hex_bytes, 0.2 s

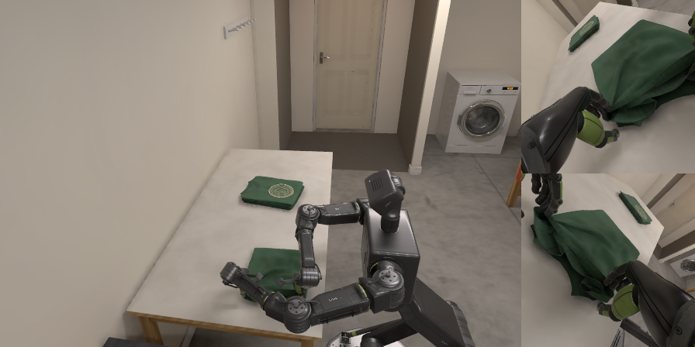R 88 1141 1013, 0 100 -2, -13 2 99, 36, tips 15 21 125, 21 72 126, 4 73 126, -13 73 122, -28 75 110. L -135 1143 1052, 0 100 -1, -16 -1 -99, 36, tips 15 -21 125, 21 -72 125, 4 -72 125, -12 -73 122, -28 -75 109. Base. Camera 1201, -3 49 87, 100 6 0

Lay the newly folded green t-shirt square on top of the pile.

80180974A80F8027EC9607FE7E980080080C80080080C80080080C8008008008008027FE7427F48007FE9707FE8178008007F48008007F48008007F4800800800800800800800
